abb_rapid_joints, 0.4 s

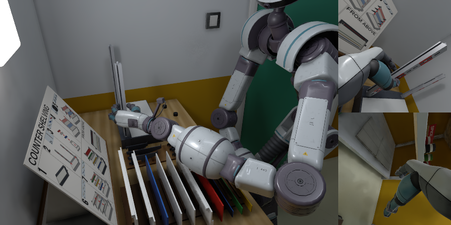R joints 50 0 -122 67 9 -109 108, 234 -2 364, -10 -67 -73, 98 -18 3, 119, tips 21 -14 152, 30 130 154, 6 130 154. L joints 67 51 -54 111 25 -11 124, 767 56 1048, 18 -98 -9, -98 -18 0, 25, tips 21 -36 153, 29 -81 155, 5 -82 154. Torso joints 453. Base. Camera 678 1016 1534, -9 -87 -48, -99 12 -3
T_ROB_R: MoveAbsJ [50.1,-0.2,-122.5,66.9,9.1,-109.4,108.5], vmax, fine, tool0;
T_ROB_R: g_MoveTo 119.0;
T_ROB_R: Set_thumb [21.3,-13.6,151.9];
T_ROB_R: Set_index [29.9,129.6,153.6];
T_ROB_R: Set_middle [5.8,130.3,154.5];
T_ROB_L: MoveAbsJ [67.3,51.1,-54.3,110.6,24.9,-11.0,123.6], vmax, fine, tool0;
T_ROB_L: g_MoveTo 25.0;
T_ROB_L: Set_thumb [21.4,-35.8,153.2];
T_ROB_L: Set_index [29.0,-80.8,154.9];
T_ROB_L: Set_middle [5.1,-81.7,154.1];
Set_torso [452.9];
Set_base [0.0,0.0,0.0];

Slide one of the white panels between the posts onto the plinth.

T_ROB_R: Set_thumb [21.2,-13.5,151.9];
T_ROB_R: Set_index [30.0,129.5,153.6];
T_ROB_R: Set_middle [5.7,130.2,154.5];
T_ROB_L: MoveAbsJ [67.8,55.7,-55.1,111.3,27.6,-7.8,123.5], vmax, fine, tool0;
T_ROB_L: g_MoveTo 47.0;
T_ROB_L: Set_thumb [21.4,-25.0,152.8];
T_ROB_L: Set_index [30.0,-90.6,154.4];
T_ROB_L: Set_middle [5.6,-92.8,154.1];
Set_base [-0.1,-0.1,0.0];
